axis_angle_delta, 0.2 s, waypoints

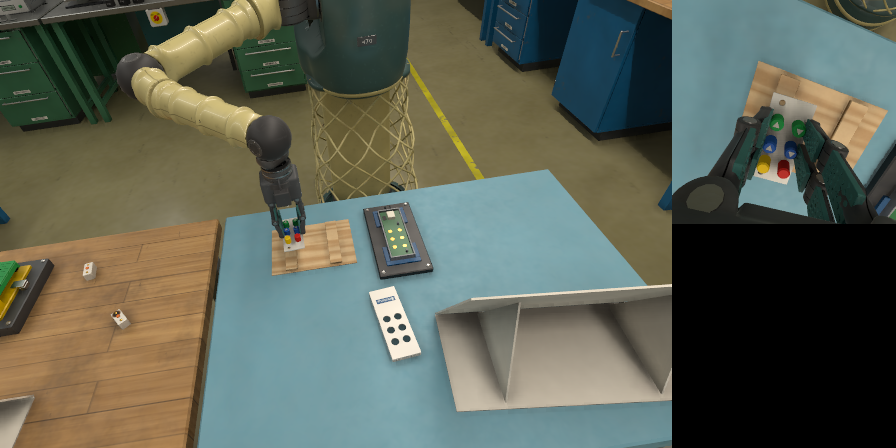R 767 -304 76, 0 0 -100, -3 100 0, 36. Base. Camera 1464 -233 713, -72 4 -69, 14 99 -10

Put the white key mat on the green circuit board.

position: 0.1 0.4 0.0; rotation: 0.02 0.01 1.00 2.5; gripper: 0.0
base: 0.0 0.0 0.0
